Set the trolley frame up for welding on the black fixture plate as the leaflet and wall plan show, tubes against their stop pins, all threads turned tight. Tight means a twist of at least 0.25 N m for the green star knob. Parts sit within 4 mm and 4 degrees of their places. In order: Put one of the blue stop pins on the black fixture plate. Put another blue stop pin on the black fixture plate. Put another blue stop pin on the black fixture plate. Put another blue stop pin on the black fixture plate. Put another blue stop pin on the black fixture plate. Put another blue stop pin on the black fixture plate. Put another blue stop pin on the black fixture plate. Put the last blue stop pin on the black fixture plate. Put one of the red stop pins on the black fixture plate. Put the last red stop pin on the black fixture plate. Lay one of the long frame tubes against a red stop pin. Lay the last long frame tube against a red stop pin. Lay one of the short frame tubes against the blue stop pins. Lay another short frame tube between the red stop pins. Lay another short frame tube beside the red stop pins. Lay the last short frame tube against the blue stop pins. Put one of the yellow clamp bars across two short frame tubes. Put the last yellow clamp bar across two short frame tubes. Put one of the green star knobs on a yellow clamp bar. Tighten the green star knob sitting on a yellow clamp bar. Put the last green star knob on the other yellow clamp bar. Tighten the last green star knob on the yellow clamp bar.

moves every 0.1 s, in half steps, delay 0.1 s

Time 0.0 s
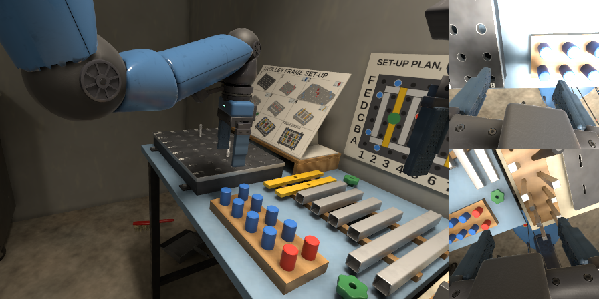C519 R561520299500600500532500405094e515486240 L509548383500600500532500405094e462502319

hold
B500501500
B501505501
B501510502
B502515503
B503519504
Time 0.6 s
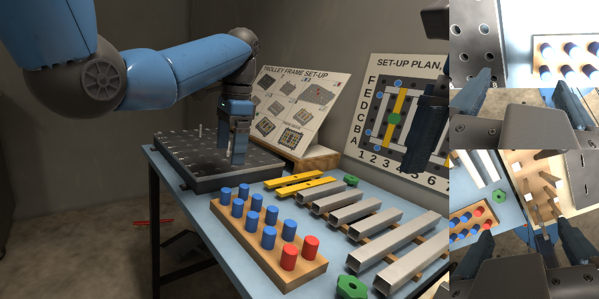C519 R560520302500600500532500405094e514486244 L508547385500600500532500405094e461502323

B503524505
B503528506
B504532507
B505536508
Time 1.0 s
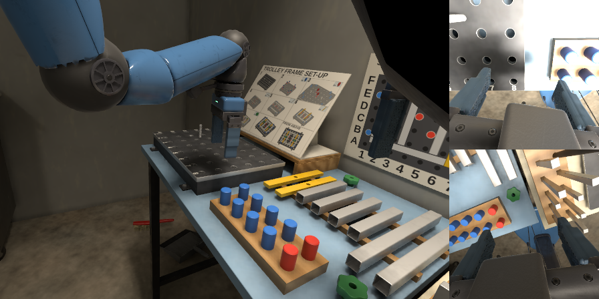C519 R557520316500600500534500406094e511486257 L503548398500600500534500406094e457502336

B505540509
R500500503 B505543509
B506546510
B506550511
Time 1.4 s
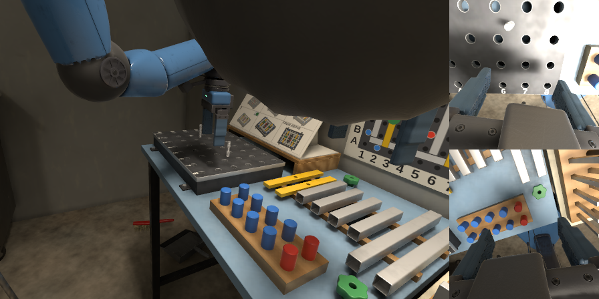C519 R551520337500600500536500407094e507486278 L495548417500600500536500407094e450502355

B506553512
B507554512
B507556512
B507558512
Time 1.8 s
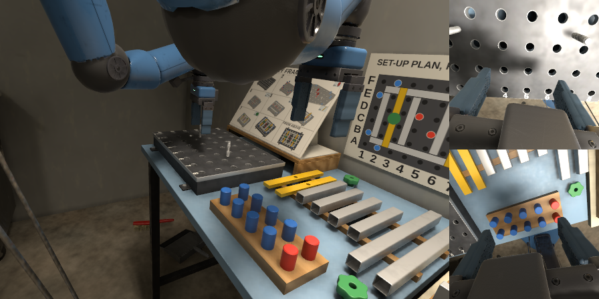C519 R544520361500600500539500408094e502486298 L485548440500600500539500408094e444502373

B507560512
B508560513
B508561514
B507561514
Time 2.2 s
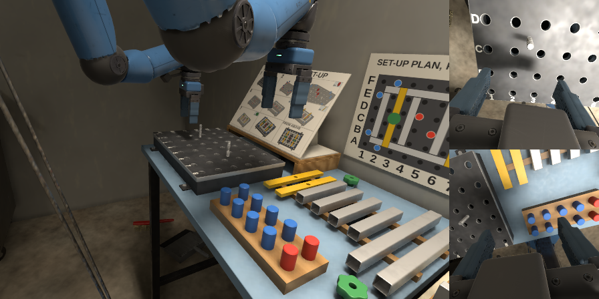C519 R532520395500600500543500410094e492486333 L470548471500600500543500410094e430502406

B507561513
L499498498 B507560512
B507559513
B507558513
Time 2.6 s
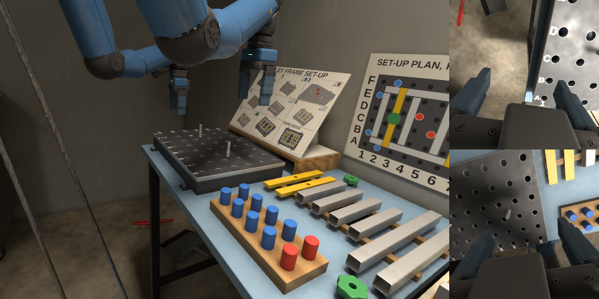C519 R519520425500600500547500412094e482486362 L454548499500600500547500412094e417502432

B507557512
B507555511
B507552511
B507549511
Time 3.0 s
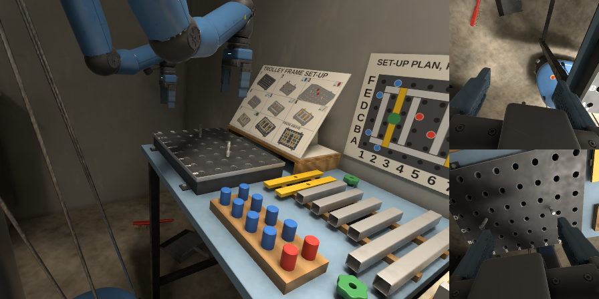C519 R507520453500600500550500414094e473486388 L439548524500600500550500413094e405502455

B506546510
B505543509
B505540509
B504536508
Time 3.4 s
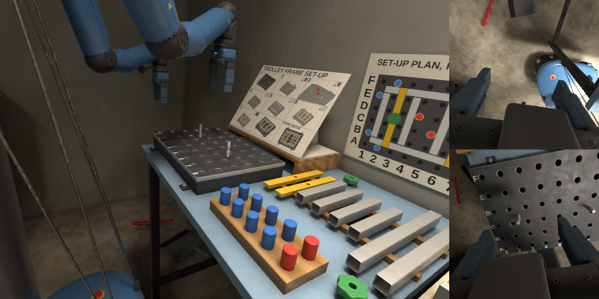C519 R497520473500600500553500415094e466486404 L428548542500600500553500415094e397502469

B504532507
B504528506
B503523505
B502519504
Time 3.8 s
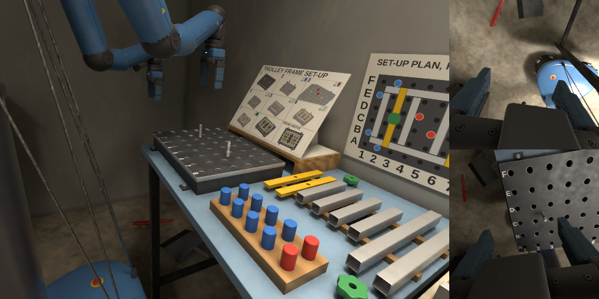C519 R488520490500600500555500416094e458486421 L417548557500600500555500416094e387502485

B502514503
B502510502
B501505501
hold
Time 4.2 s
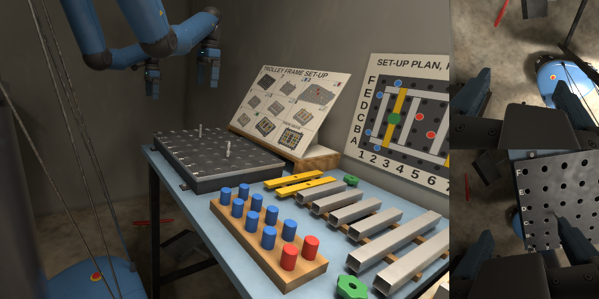C519 R485520496500600500555500417094e456486425 L413548562500600500555500417094e385502489

hold
R511510477500500500460
R521522458500500500460
R530532436500500500460
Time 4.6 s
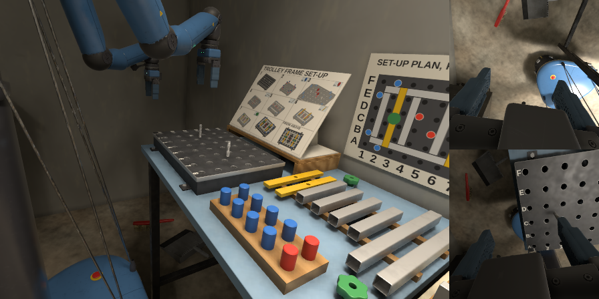C519 R486521494500600500555500417094e456487424 L414548562500600500555500417094e385502489

R538540420500502500460
R541540411500502500465
R539536407
R537534404
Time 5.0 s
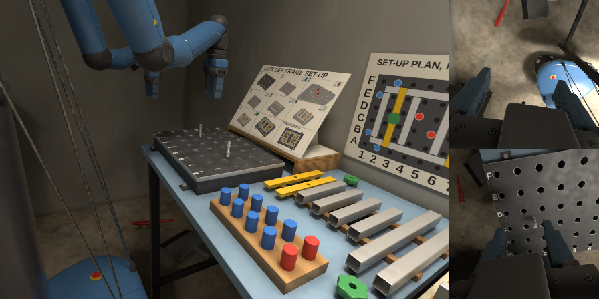C519 R494529477500600500555500416054e457495411 L413548562500600500555500417094e385502489

R534532404
R533528402500502500500
R533526402
R531526403
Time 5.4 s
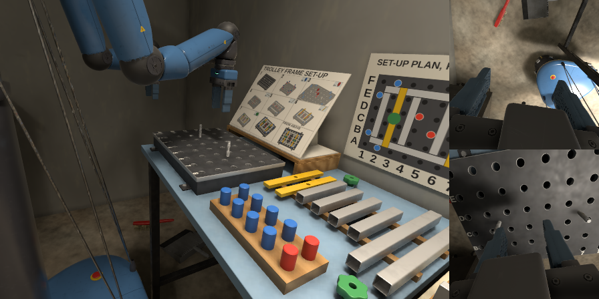C519 R503537453499600501554501416047e453503393 L413548562500600500555500417094e385502489

R530524402
R529522400499502498500
R526522400
R525522398
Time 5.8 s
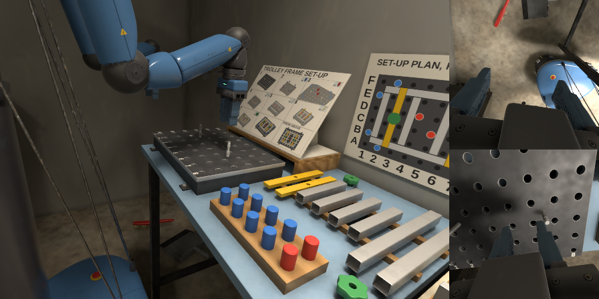C519 R509542431500600501553501415036e448506382 L413548562500600500555500417094e385502489

R525522398
R523522399497502500500
R522522400
R520524399
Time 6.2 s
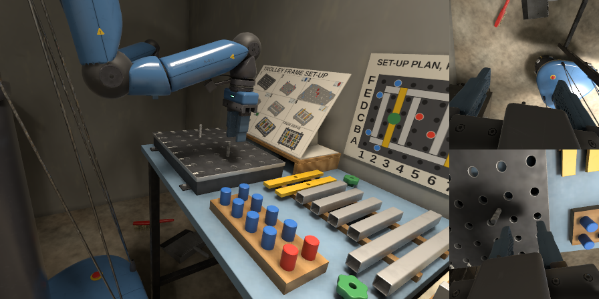C519 R514547411500600501553501415036e444507377 L413548562500600500555500417094e385502489

R518528398
R514534401500502500500
R512536405
R508534425497502500500
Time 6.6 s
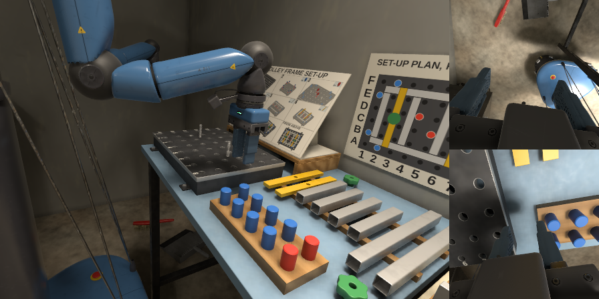C519 R518554386499600501552501414036e440507373 L413548562500600500555500417094e385502489

R502530449
R501518474
R501506492
hold
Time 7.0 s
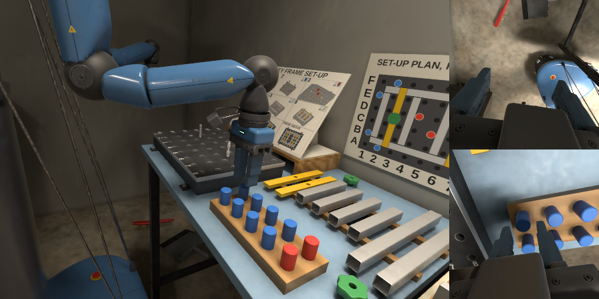C519 R519559376499600500551500414036e439507372 L413548562500600500555500417094e385502489

hold
hold
hold
R501522504
R500546507
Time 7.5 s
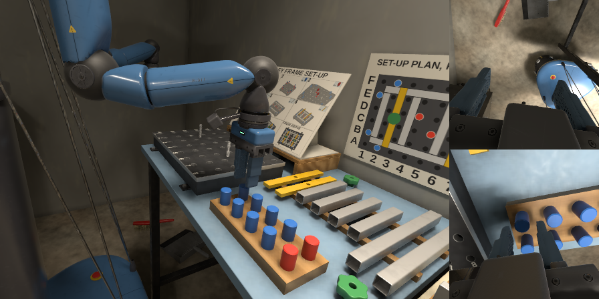C519 R519560376500600500551500414036e440507372 L413548562500600500555500417094e385502489

R499550506
R498544501
R499526498
hold
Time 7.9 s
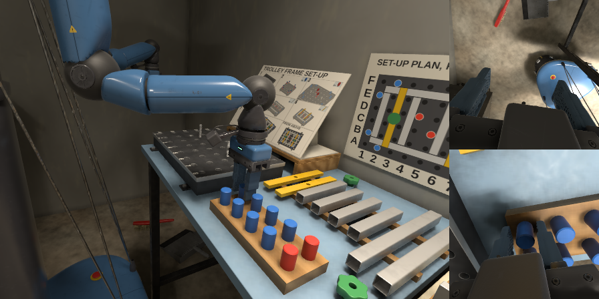C519 R519570377499600500551500414036e439507372 L413548562500600500555500417094e385502489

hold
hold
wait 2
R500500500502500499477
hold
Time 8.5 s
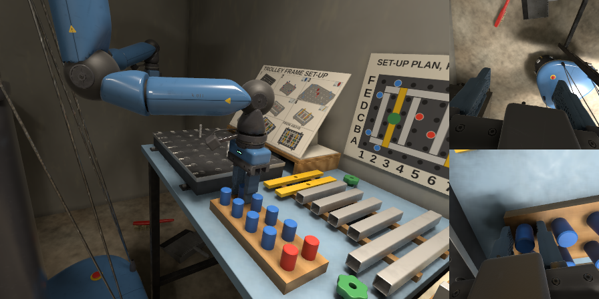C519 R519571377500600500551500414036e439507372 L413548562500600500555500417094e385502489

hold
hold
hold
hold
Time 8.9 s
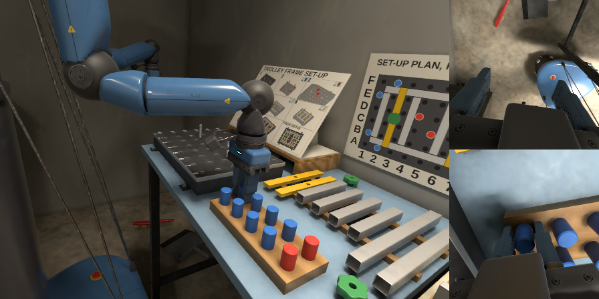C519 R519571377500600500551500414024e439507372 L413548562500600500555500417094e385502489

hold
hold
R500486500
R500462500
R495438511
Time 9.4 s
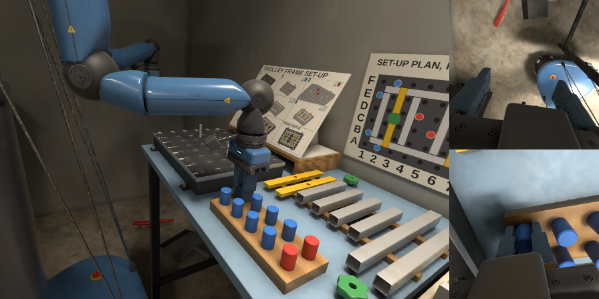C519 R519569377500600500551500414024e439507372 L414548562500600500555500417094e385502489

R487420529
R477422556
R466442589
R458462609
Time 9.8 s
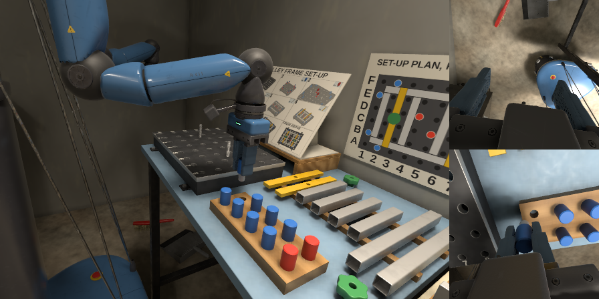C519 R516554384501600500551500414024e438507373 L414548562500600500555500417094e385502489

R457480618
R459490621
R463496623
R463500623
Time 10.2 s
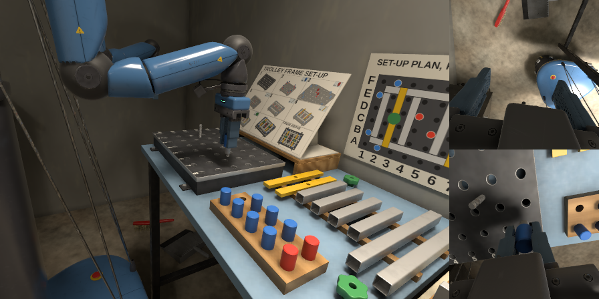C519 R507548409501600500551499414024e437507374 L413548562500600500555500417094e385502489

R464500625
R467500625
R471500627
R474500628
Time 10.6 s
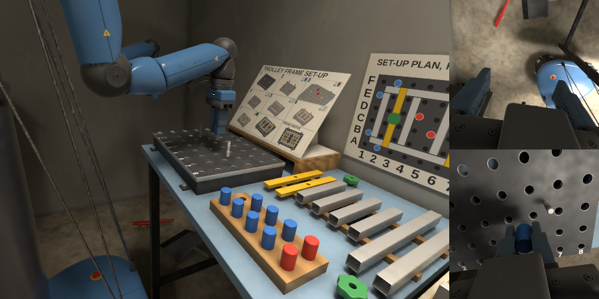C519 R499549436500600500551499414024e444506382 L414548562500600500555500417094e385502489

R477498628
R478498627
R481500627
R484504628
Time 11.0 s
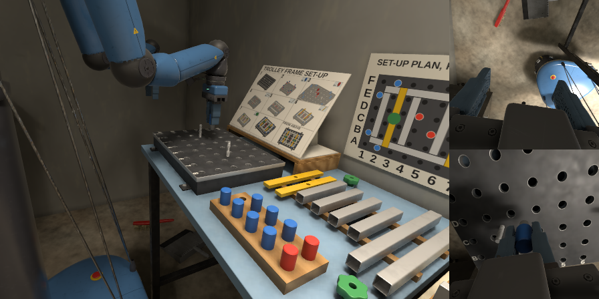C519 R494549464500600500551500414024e451502398 L414548562500600500555500417094e385502489

R486514627
R489528604
R494540566
R496536532
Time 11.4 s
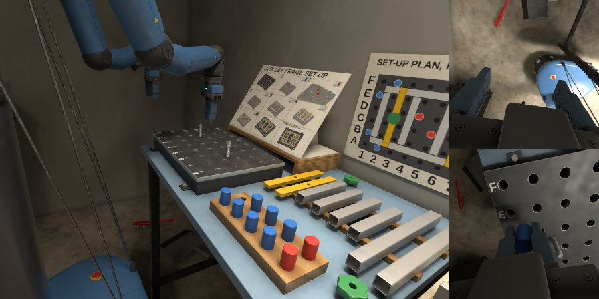C519 R491552490500600499551499414024e456491419 L413548562500600500555500417094e385502489

R500518510
hold
hold
hold
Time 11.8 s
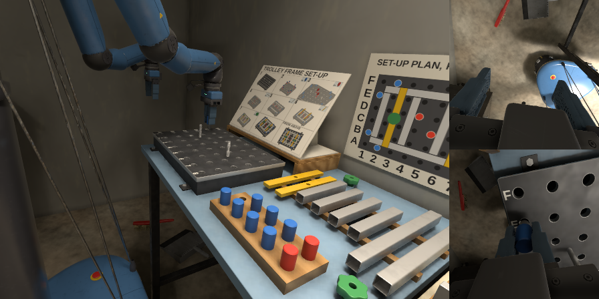C519 R491557495500600500551500414024e457488422 L414548562500600500555500417094e385502489

R500500500
R499502498
R498506497500502500500
R499508498
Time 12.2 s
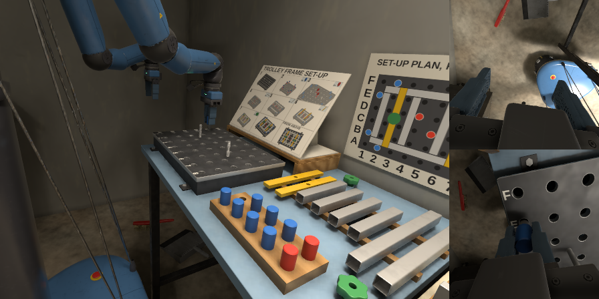C519 R491558494500600500551500414024e457489422 L413548562500600500555500417094e385502489

R500508500500500500500
R500508500
R499510498
R499512498
